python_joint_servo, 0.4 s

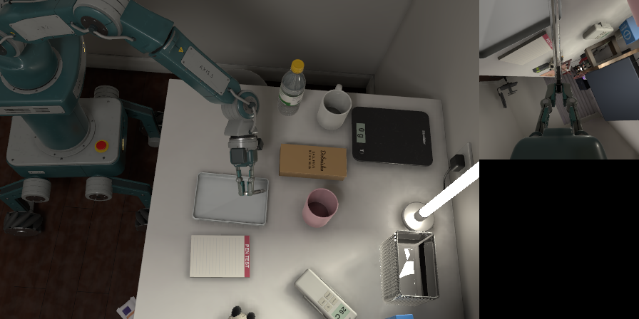R joints 21 51 81 -81 53 -32, 588 -389 140, 5 -86 -50, 92 -16 36, 9. Base. Camera 526 -779 1239, 4 39 -92, 100 -4 3
arm.servo_j([0.371, 0.898, 1.413, -1.411, 0.917, -0.566])
arm.gripper.move(0.009)
base.move(0.000, 0.000, 0.000)

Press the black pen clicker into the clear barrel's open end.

arm.servo_j([0.325, 0.916, 1.440, -1.657, 0.962, -0.593])
arm.gripper.move(0.000)
